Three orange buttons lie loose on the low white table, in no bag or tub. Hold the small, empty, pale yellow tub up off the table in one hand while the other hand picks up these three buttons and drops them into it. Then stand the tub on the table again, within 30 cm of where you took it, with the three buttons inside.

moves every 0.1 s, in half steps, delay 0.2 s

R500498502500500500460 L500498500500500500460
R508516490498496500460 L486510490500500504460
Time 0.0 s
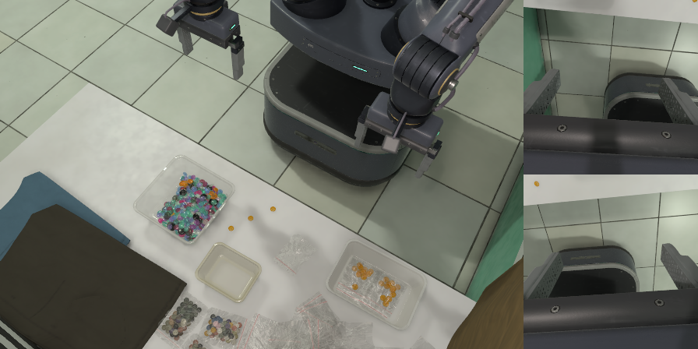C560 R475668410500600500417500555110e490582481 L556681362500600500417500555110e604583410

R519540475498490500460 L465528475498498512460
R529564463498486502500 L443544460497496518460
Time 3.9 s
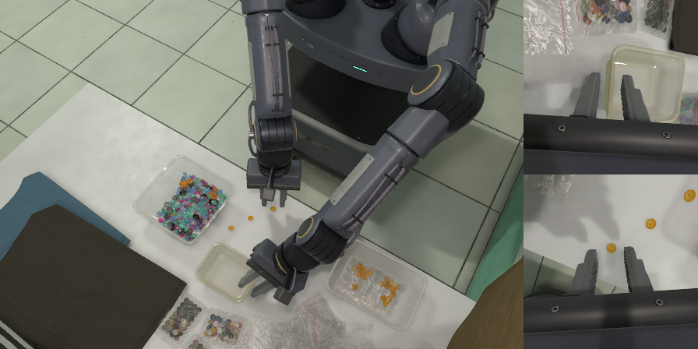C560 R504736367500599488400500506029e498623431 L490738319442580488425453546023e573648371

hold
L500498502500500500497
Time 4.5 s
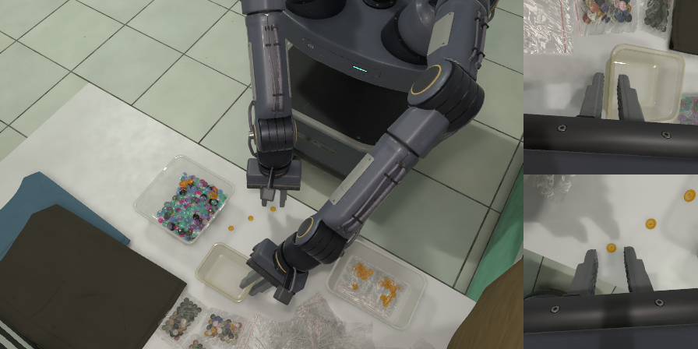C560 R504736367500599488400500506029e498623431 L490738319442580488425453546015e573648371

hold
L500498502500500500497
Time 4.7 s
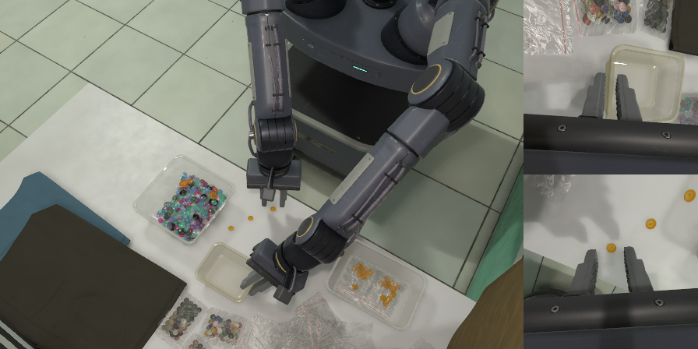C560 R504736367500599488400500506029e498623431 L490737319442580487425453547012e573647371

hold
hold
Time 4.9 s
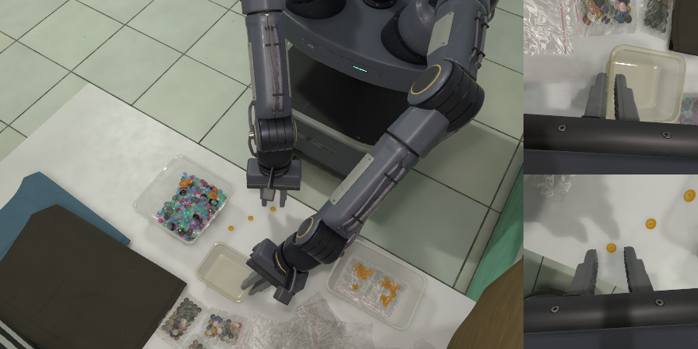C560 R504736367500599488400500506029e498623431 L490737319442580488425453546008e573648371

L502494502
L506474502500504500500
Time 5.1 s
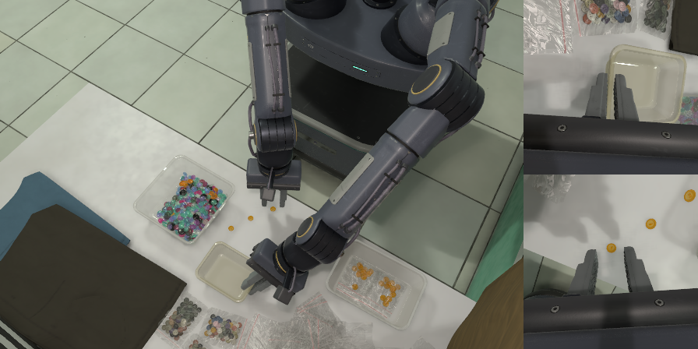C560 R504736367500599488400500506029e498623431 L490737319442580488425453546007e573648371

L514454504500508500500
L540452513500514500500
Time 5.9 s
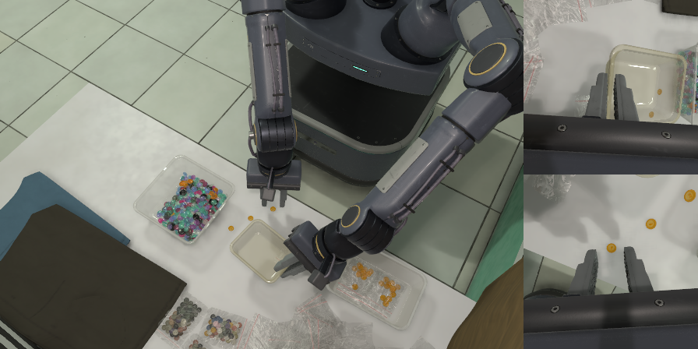C560 R504736367500599488400500506029e498623431 L509725325441580498435453559007e591634369

hold
L500498502502502500500
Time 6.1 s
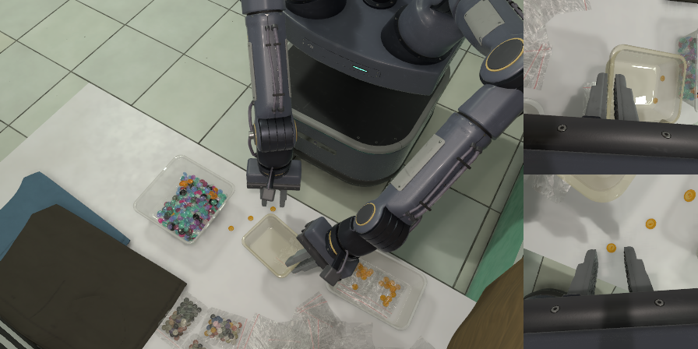C560 R504736367500599488400500506029e498623431 L513724326440580500437453562007e597632369

hold
hold
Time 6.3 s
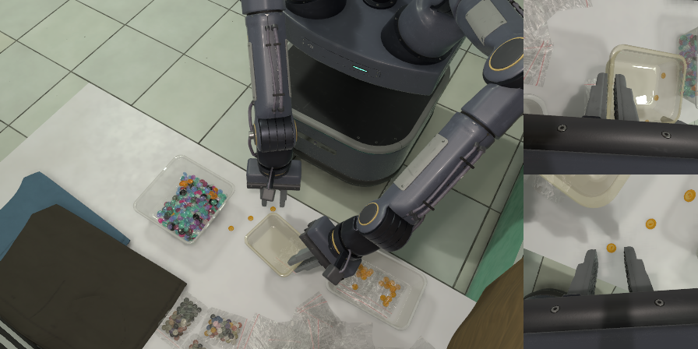C560 R504736367500599488400500506029e498623431 L514724327440580500437453562007e598632369

hold
hold
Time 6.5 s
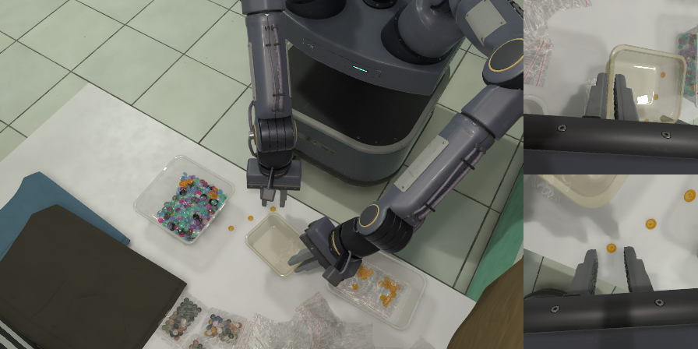C560 R505736367500599488400500506029e498623431 L514724327440580501437452562007e598632369

hold
hold
L498496502
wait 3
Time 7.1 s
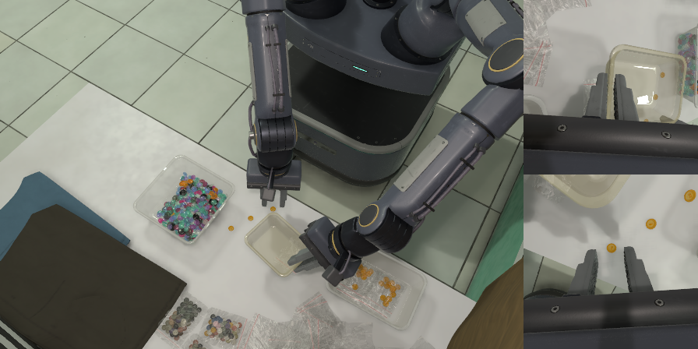C560 R505736367500599488400500506029e498623431 L514724327440580501437452562007e598632369

R500514500
R500530498
R498536498500500502500
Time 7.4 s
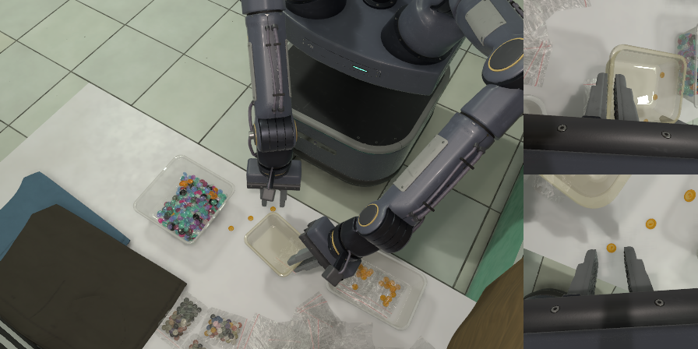C560 R504736367500599488400500506029e498623431 L514723327440580501437452562007e597632369

R500528500
R500516500
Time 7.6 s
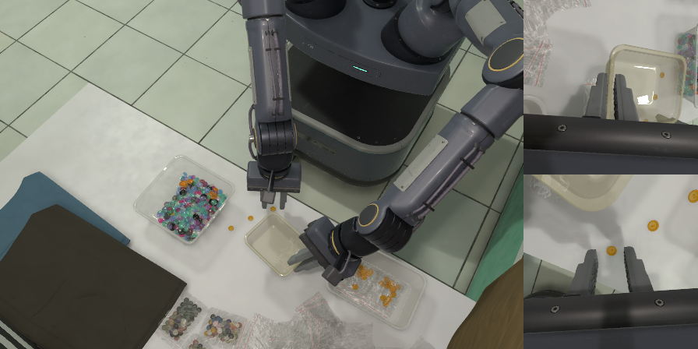C560 R505739367500599488400500506029e498625429 L514723327440580501437452562007e597632369

hold
hold
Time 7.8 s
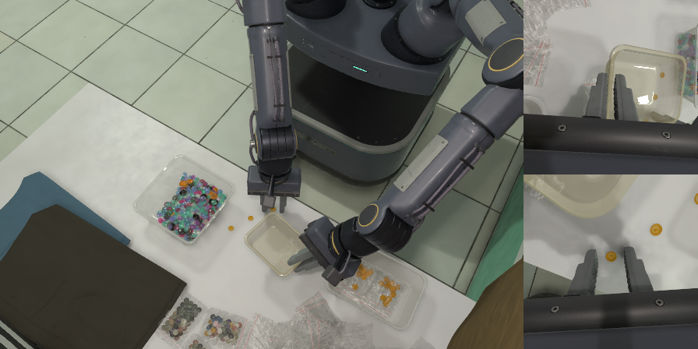C560 R504743367499599488400500506029e499628428 L514723327440580501437452562007e597632369

R498502500500502500480
hold
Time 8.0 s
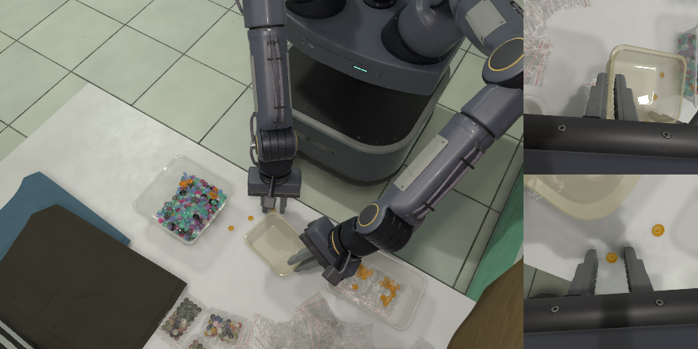C560 R505743367499599488400500506029e499628428 L514723327440580501437452562007e597632369

hold
hold
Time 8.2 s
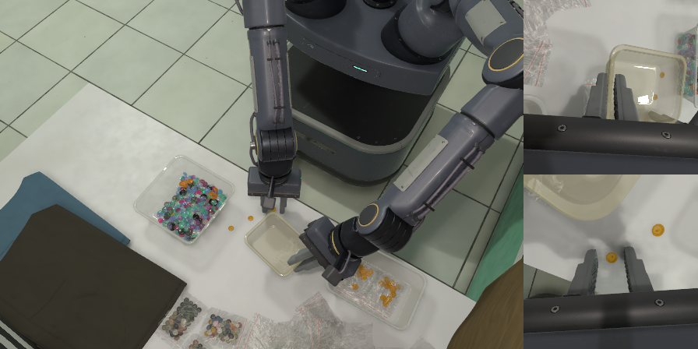C560 R505743367499599489400500506029e499628428 L514723327440580501437452562007e597632369

hold
L500498502
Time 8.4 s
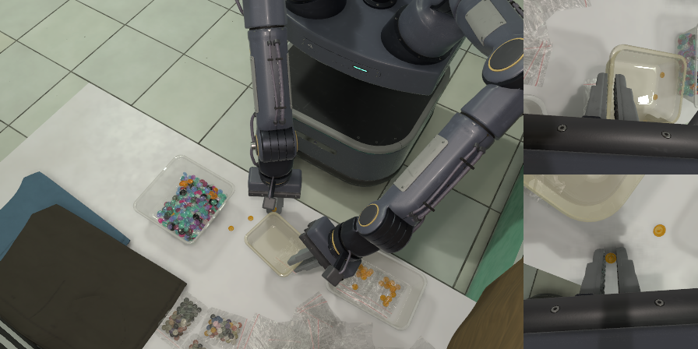C560 R505743367499599488400500506012e499629428 L514723327440580501437452562007e597632369

R498496502
R498474502496496500500
R500444500494492498500
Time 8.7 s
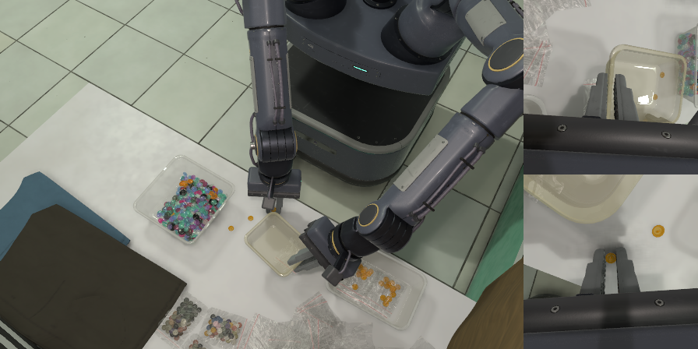C560 R505743367499599488400500507012e499629428 L514723327440580501438452562007e597632369

R502422494492488496500
R502410488492486496500
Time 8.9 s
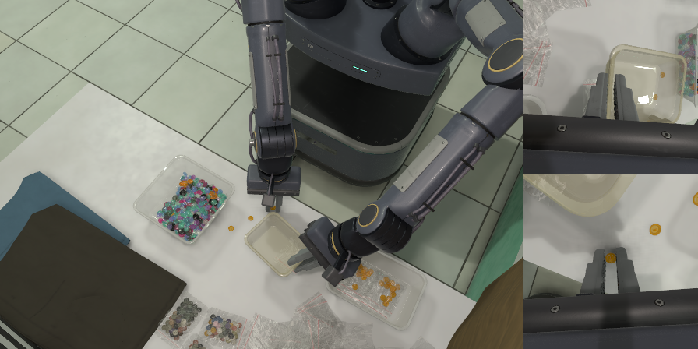C560 R504740367500599487400500505011e499627429 L514724327440580502438452562007e597632369

R499410478490484496500
R497416462488480494500
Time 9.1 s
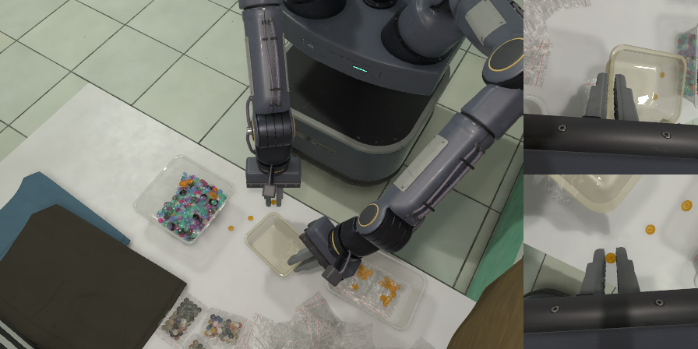C560 R505731366502599484400502500011e497621432 L514723327440580501438452562007e597632369

R496434440486478494500
R496458422486478494500
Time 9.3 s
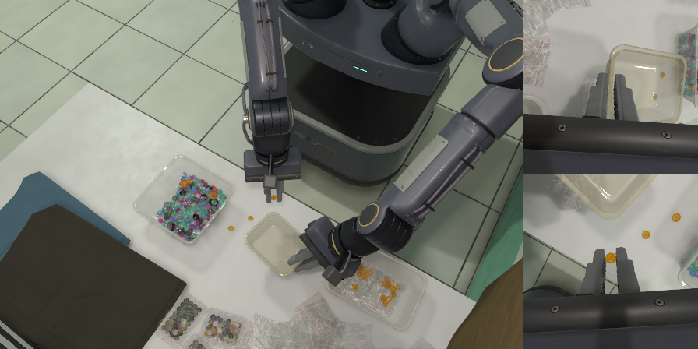C560 R504721363505598480400503493011e495616435 L514723327440580501438452562007e598632369

R495486414486478492500
R495512420486478492500
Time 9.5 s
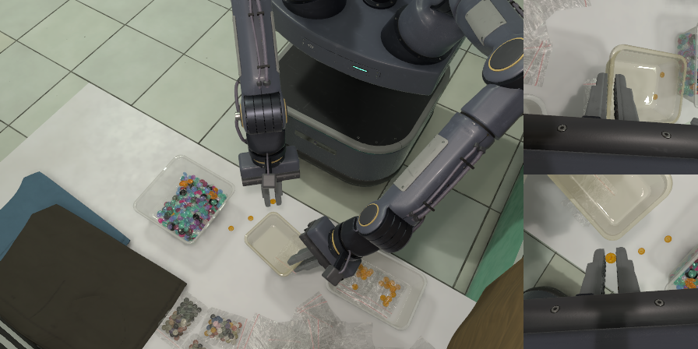C560 R504715355509597476401505484011e492616437 L514723327440580501437452562007e598632369

R496532448488484496500
R499538478492490498500
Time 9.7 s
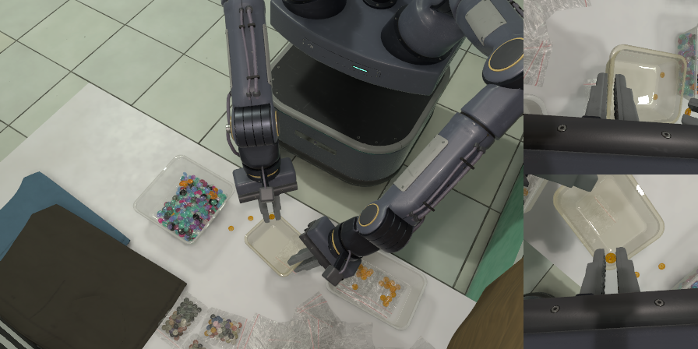C560 R503714346514595472403507476011e490623434 L514723327440580501437452562007e598632369

R500524494
hold
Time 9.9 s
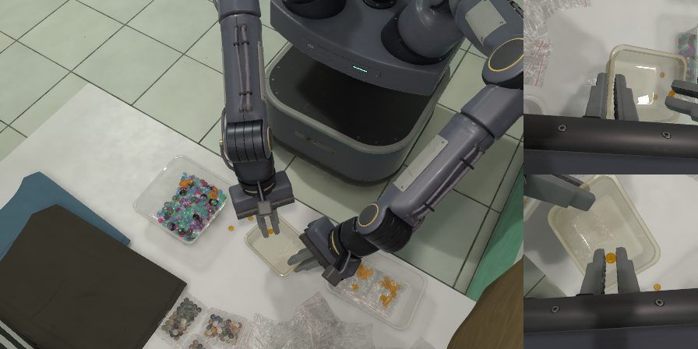C560 R503719341517594470405508470011e489630431 L514723327440580501437452562007e597632369

hold
hold
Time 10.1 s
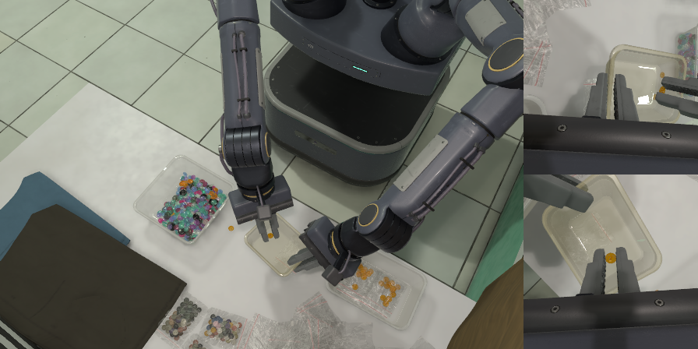C560 R503721340518593469405508469011e488633430 L514723327440580501437452562007e598632369

R500498502500500500517
hold
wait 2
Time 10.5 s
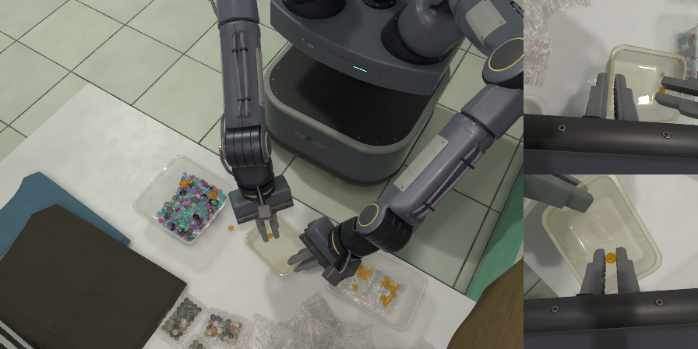C560 R503721340518593469405508469011e488633430 L514723327440580501437452562007e598632369

hold
hold
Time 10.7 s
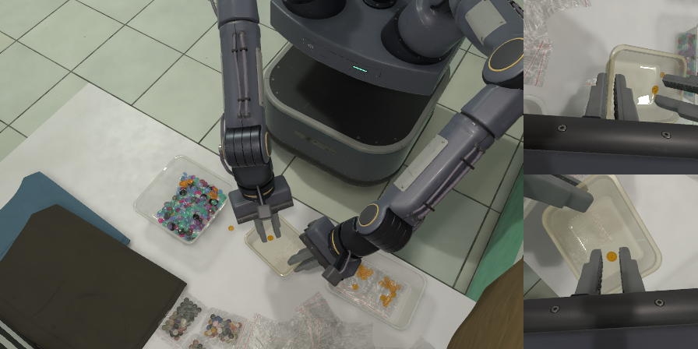C560 R503721340518593469405508469025e488633430 L514723327440580501437452562007e598632369

R500494502
R496474508500498502500
R489452520502496504500
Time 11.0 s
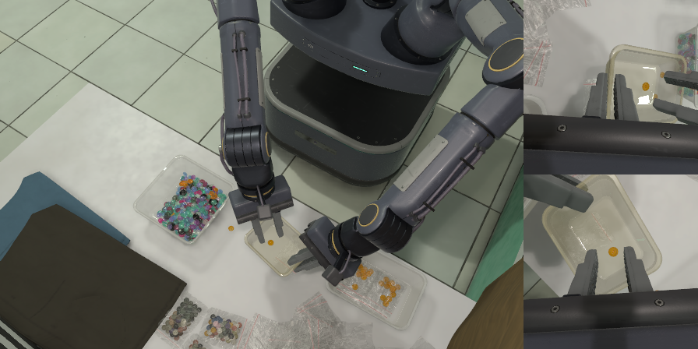C560 R503721340518593469405508469028e488633430 L514723327440580501437452562007e598632369

R477456545504492506500
R464480567506490508500
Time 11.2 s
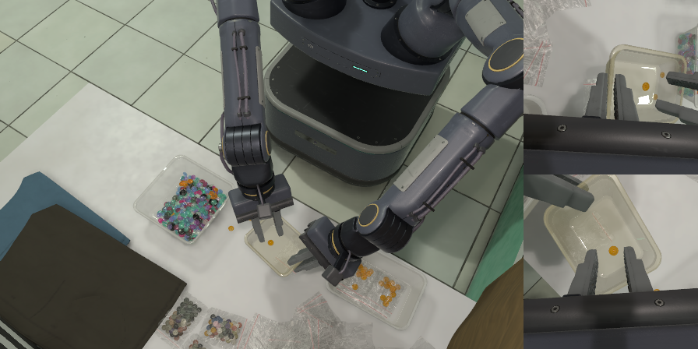C560 R503720341518593469405508469028e488631431 L514723327440580501437452562007e598632369

R462520567506488508500
R470558555506488506500
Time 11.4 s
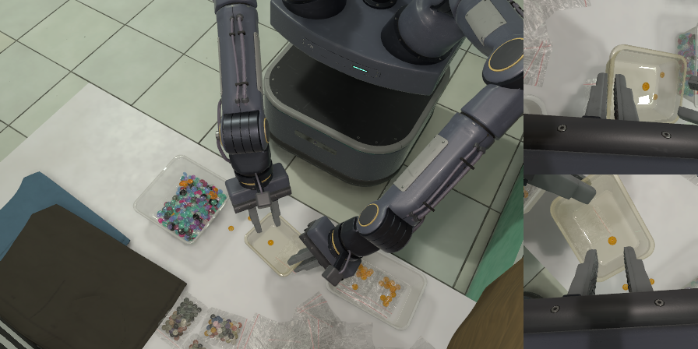C560 R500714345516594471406505466028e486626434 L514723327440580501438452562007e598632369

R474580549506490506500
R479580539506492508500
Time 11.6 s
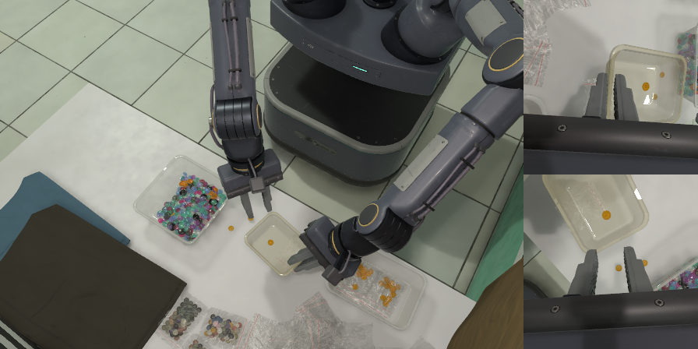C560 R497713351514595472407503463028e483622437 L514723327440580501438452562007e598632369

R487570526504494506500
R494552510502496502500
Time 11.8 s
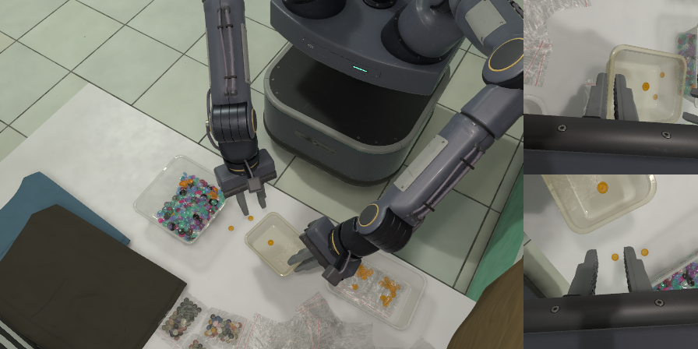C560 R493724358513596476409502458028e481624438 L514723327440580501437452562007e598632369

R498528504
R500508502
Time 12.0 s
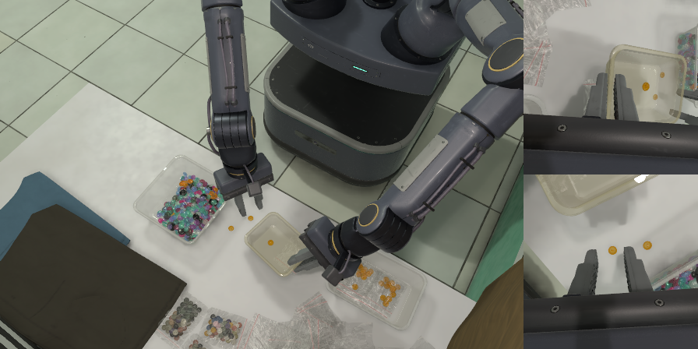C560 R492732361511597478410500456028e480627436 L514723327440580501437452562007e598632369

hold
hold
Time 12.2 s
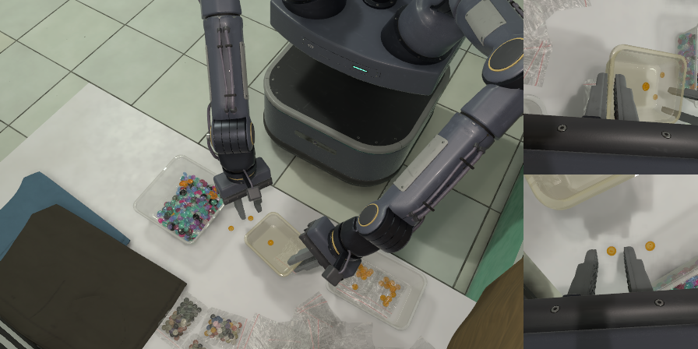C560 R492735361511597479410501455028e480630435 L514723327440580501437452562007e598632369

R502512498500500502500
R504528494
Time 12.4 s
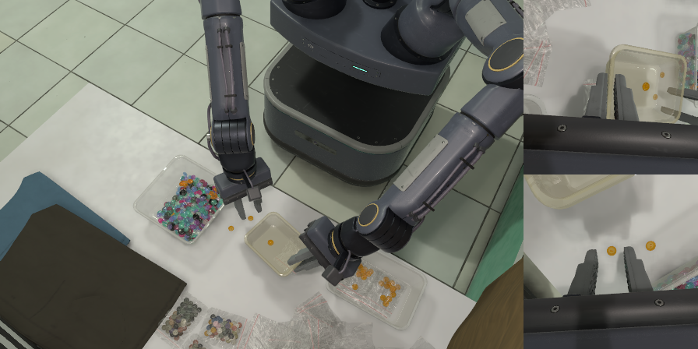C560 R492736361511597479410501455028e480630435 L514723327440580501437452562007e598632369

R504534494
R502530498
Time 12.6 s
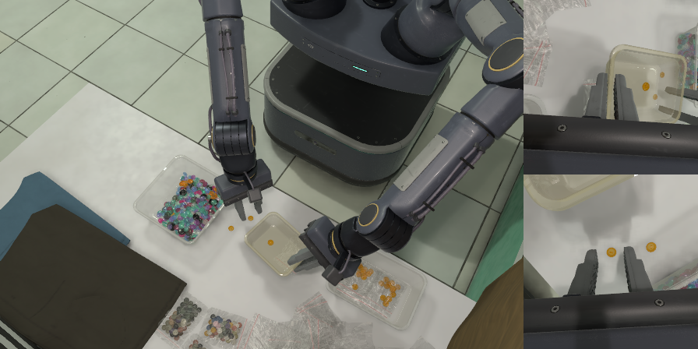C560 R492737361511597479410500456028e480631435 L514723327440580501437452562007e598632369

R500516500498500500500
hold
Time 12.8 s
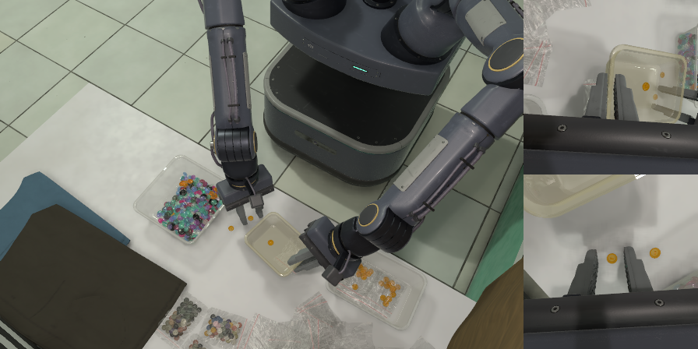C560 R492742360511597479410500455028e481634433 L514723327440580501437452562007e598632369

R500500500
R500500500500500500481
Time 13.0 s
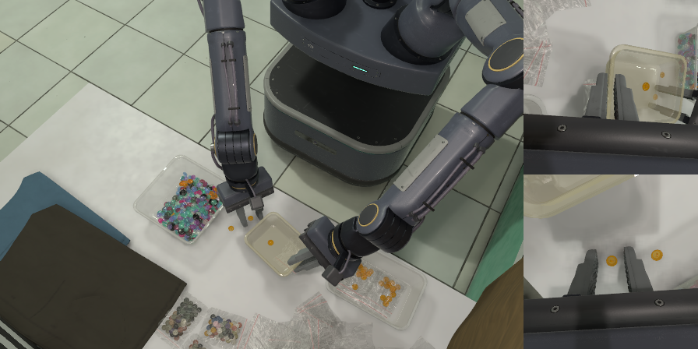C560 R492743360511597478410500455029e481635433 L514723327440580501437452562007e598632369

hold
hold
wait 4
